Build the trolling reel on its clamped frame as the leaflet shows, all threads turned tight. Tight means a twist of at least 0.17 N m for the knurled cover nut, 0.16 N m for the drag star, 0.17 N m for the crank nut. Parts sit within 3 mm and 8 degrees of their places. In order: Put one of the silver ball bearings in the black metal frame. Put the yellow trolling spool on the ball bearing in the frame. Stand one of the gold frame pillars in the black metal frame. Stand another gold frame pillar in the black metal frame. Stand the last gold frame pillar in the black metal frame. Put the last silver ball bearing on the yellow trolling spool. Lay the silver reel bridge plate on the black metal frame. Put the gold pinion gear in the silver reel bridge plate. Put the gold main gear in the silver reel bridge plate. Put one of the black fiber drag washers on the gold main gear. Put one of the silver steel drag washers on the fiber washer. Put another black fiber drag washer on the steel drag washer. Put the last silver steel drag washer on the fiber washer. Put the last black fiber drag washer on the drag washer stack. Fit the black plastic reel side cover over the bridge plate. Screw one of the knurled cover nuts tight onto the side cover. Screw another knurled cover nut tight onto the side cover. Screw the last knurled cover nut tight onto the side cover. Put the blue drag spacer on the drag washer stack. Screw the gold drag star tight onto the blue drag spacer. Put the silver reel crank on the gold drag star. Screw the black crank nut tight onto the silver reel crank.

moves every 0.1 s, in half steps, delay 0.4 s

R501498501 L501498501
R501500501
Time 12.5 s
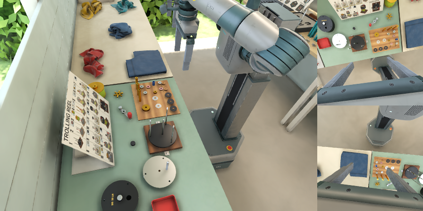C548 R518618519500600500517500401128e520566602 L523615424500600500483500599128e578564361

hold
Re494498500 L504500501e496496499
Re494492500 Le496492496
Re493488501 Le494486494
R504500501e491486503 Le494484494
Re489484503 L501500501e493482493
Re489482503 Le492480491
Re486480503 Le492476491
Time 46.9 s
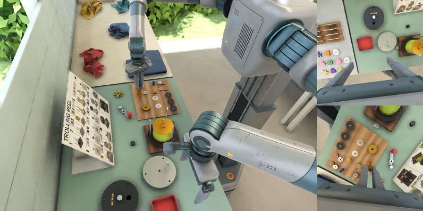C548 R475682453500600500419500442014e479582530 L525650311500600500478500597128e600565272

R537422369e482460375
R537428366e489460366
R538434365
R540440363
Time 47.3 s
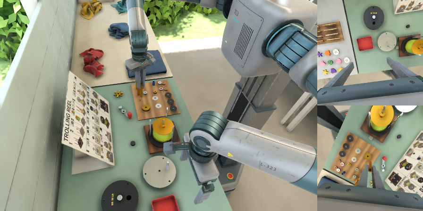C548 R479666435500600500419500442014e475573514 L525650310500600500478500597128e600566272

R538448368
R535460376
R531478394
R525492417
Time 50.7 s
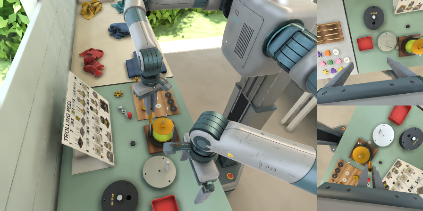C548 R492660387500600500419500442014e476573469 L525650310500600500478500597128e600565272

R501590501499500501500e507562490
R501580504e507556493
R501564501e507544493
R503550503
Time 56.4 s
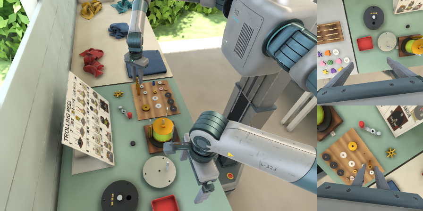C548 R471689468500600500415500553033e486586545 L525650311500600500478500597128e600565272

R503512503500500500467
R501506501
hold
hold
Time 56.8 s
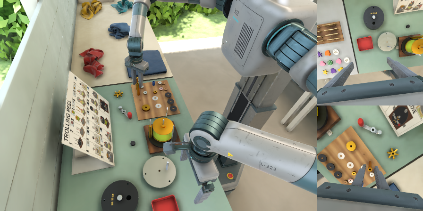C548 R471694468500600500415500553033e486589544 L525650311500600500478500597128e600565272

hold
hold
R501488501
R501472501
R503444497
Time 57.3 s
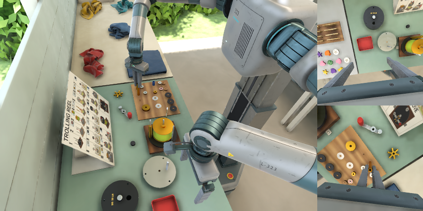C548 R471695468500600500415500553015e486590543 L525650311500600500478500597128e600565272

R510424490500502500500e496456501
R522408465500504500500e486448483
R536402437500506500500
R551404409500508500500
R561410390500510500500
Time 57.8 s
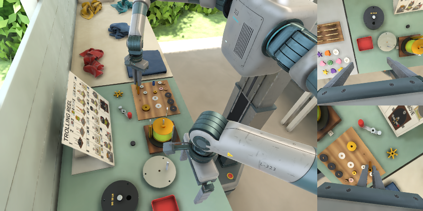C548 R471688468500600500415500553015e486586545 L525650311500600500478500597128e600565272

R567418379500510500500
R571424375500512500500e459464375 Le493498501
R572432371500512500500e464464362
R574434369500512500500
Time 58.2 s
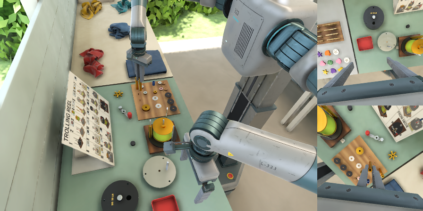C548 R478673455500600500417500557015e481579536 L525650311500600500478500597128e600565272

R574440369499512499500
R574442369499512499500
R575448368499510499500
R575450365500510500500e503476346
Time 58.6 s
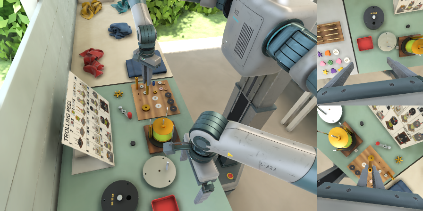C548 R489661434499600500422499562015e475573515 L525650310500600500478500597128e600565272

R577456364500510500500e515472340
R575460365499512501500
R574470369497510500500
R568482381497510500500
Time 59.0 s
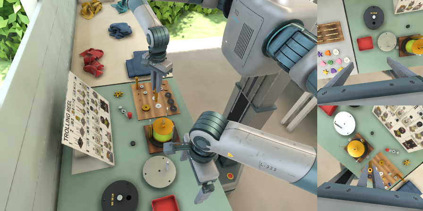C548 R501652412500600501426500567015e473569490 L525650310500600500478500597128e600565272

R556498400
R545512423497506500500
R529522452
R514524478
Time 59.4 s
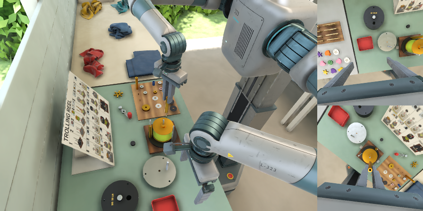C548 R513647390500600501430499571015e478565466 L525650310500600500477500597128e600565272

R506516494
R503508500500500500500
hold
hold
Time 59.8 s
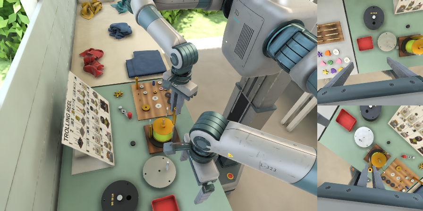C548 R518651379500600500432500573015e481568455 L525650310500600500478500597128e599565272

R503498503
hold
hold
hold
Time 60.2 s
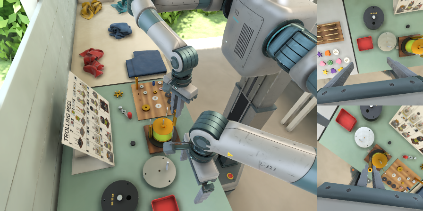C548 R518651379500600500432500573015e481569454 L525650311500600500478500597128e600565272

R501496504
R501496504
hold
R501498504
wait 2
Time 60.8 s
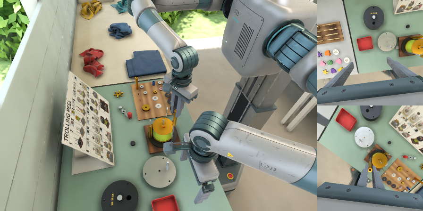C548 R518651379500600500432500573015e481569454 L525650310500600500478500597128e600565272

R501500501
R501504501
R501506501
R501508501
R501508501
R503508503
R503508503
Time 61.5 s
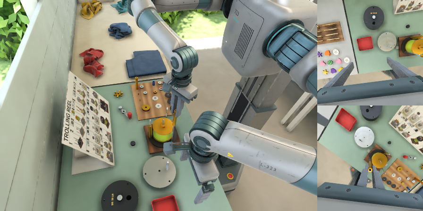C548 R518652379500600500432500573015e481569454 L525650310500600500478500597128e600565272

R501508504
R501508504
R500510503
R501508501
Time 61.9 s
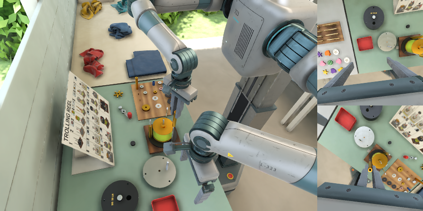C548 R518653379500600500432500573015e481570454 L525650310500600500478500597128e600565272

hold
R503500503
hold
hold
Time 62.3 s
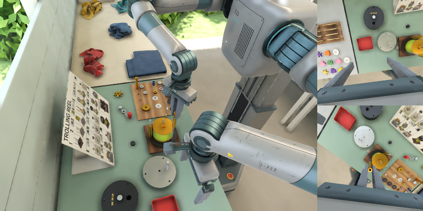C548 R518655379500600500432500573015e481571454 L525650310500600500478500597128e600565272

R503506503
R503516503
R501532501
R500546503
R500564503
R503578503
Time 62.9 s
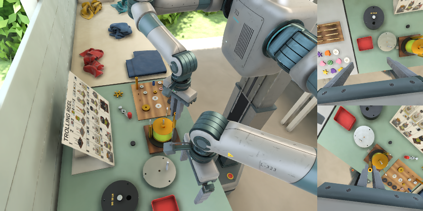C548 R518656379500600500432500573015e481572454 L525650310500600500478500597128e600565272

R503590503
R503596503
R503592503
R500580503
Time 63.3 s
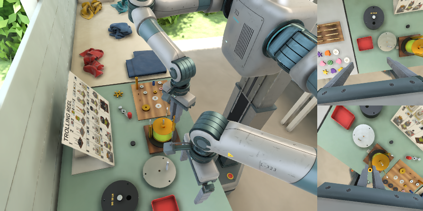C548 R518664379500600500432500573015e482579453 L525650310500600500478500597128e600565272

R500564503
R500550503
R501532501
R503518503
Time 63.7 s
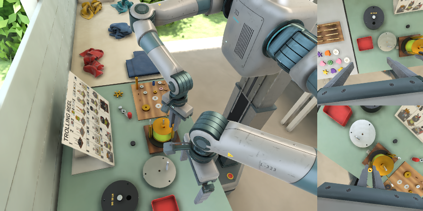C548 R518680379500600500432500573015e483589452 L525650310500600500478500597128e599565272

hold
hold
hold
R501500501500500500511
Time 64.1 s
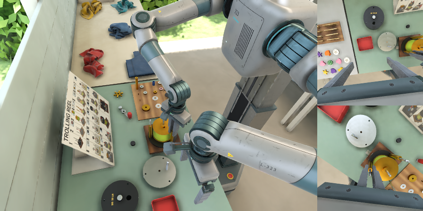C548 R518688379500600500432500573015e484594452 L525650310500600500478500597128e600565272

hold
hold
R503498503
R503494503
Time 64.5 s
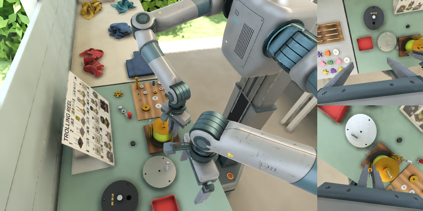C548 R518689379500600500432500573016e484594452 L525650310500600500478500597128e600565272

R503484503e500484494
R500466503
R500442503
R501418504
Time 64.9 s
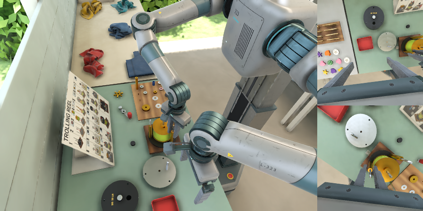C548 R518689379500600500432500573026e484594452 L525650310500600500478500597128e599565272

R497396514
R488382531
R469402569
R452434608500500500507
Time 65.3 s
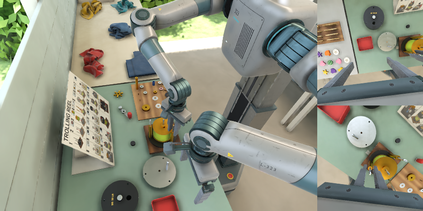C548 R518681379500600500432500573026e483588452 L525650310500600500478500597128e599565272

R436466638
R432486650e466480657
R430500655e475484658
R430506655
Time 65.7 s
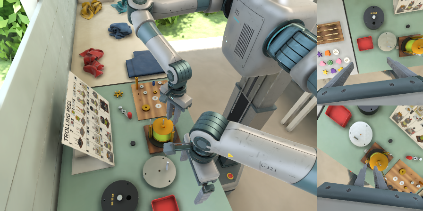C548 R514665388500600500432500573033e478577462 L526650310500600500478500597128e599565272

R430512652
R430516652
R432520653
R429522653e528500660
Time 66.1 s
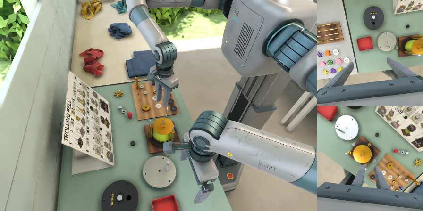C548 R502664412500600499432500573033e473574489 L525650311500600500478500597128e599565272

R429526653e536498655
R429528653
R430532652
R430534649
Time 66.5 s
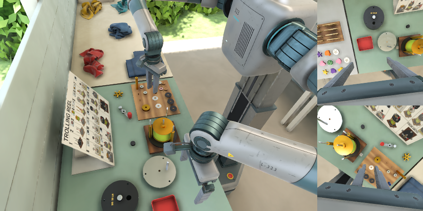C548 R490667436500600499432501573033e475575517 L525650310500600500478500597128e600565272

R436538641e554510610
R443540628
R452542605
R464544580
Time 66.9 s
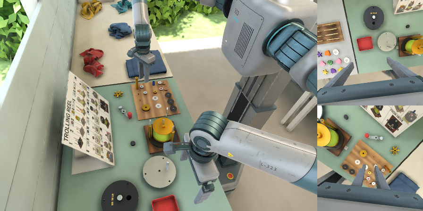C548 R478672461500600500432500573033e483576541 L525650310500600500478500597128e600565272

R478540549
R488532525
R498520510
hold
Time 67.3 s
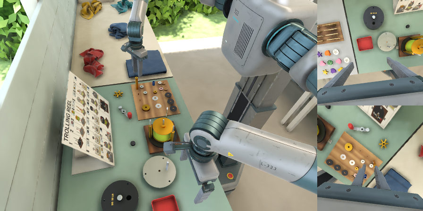C548 R470680479500600500432501573033e491578555 L525650311500600500478500597128e600565272

hold
hold
hold
hold
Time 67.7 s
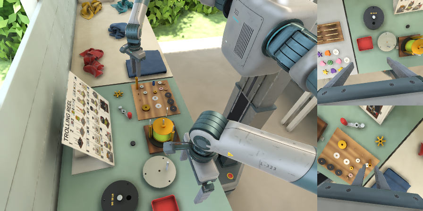C548 R468684482500600500432500573033e492580556 L525650311500600500478500597128e600565272

R501500499
hold
hold
R501498499
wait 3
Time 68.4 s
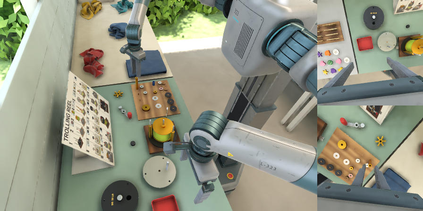C548 R468684482500600500432500573033e492580556 L525650311500600500478500597128e600565272

R501504501
R501510501
R501520501
R503528500
R503536500
